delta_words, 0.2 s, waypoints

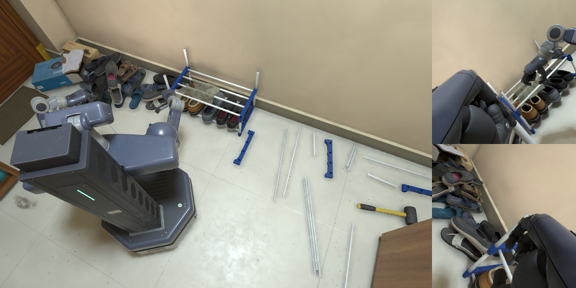R -360 1212 963, -17 94 30, -44 -34 83, 18, tips 17 23 107, 17 70 108, 6 43 74, -10 41 66, -21 39 60. L -668 1004 788, 41 89 20, -70 44 -56, 0, tips 21 -43 81, 19 -38 120, 6 -44 75, -10 -40 67, -22 -38 60. Base. Camera 1586, -5 88 48, 100 5 0

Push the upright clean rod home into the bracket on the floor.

R down 1 tipleft 1 open 1t500501500i500500500m500500499r500500498l500500500 L left 1 down 9 near 2 tipnear 1t500499499i500502499m500500500r500501500l500500501 B500500500
